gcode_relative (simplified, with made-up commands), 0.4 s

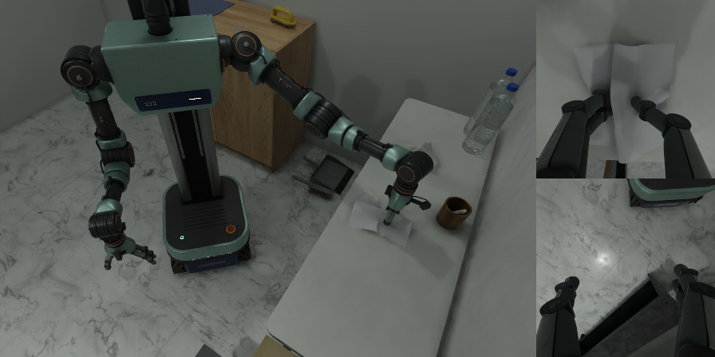R 432 -237 599, 0 0 -100, 0 100 0, 126, tips 0 -75 146, 12 74 147, -12 74 147. L 546 605 777, 0 0 -100, 70 -71 0, 14, tips 0 16 145, 12 -15 147, -12 -15 146. Camera 1034 102 1632, -64 15 -75, 21 98 1

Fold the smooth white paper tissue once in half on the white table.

T2 G91 G1 X0.2 Y0.0 Z5.6 A0.0 B0.0 C0.0 S13.4
